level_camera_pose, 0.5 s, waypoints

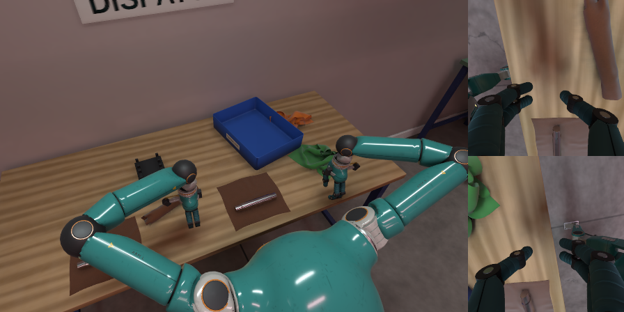R 379 887 673, 0 100 -1, 27 -1 -96, 42, tips 0 -30 146, 12 29 147, -12 29 147. L -138 869 540, 0 100 -1, -28 1 96, 42, tips 0 31 145, 12 -29 147, -12 -29 147. Base. Camera 977, 1 72 69, 100 -1 0
R595722418500600499527499404042t500500500i500500500m500500500 L466717385500600499472501596042t500500500i500500500m500500500 B500500500

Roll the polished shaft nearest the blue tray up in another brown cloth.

L465717385 B482444479
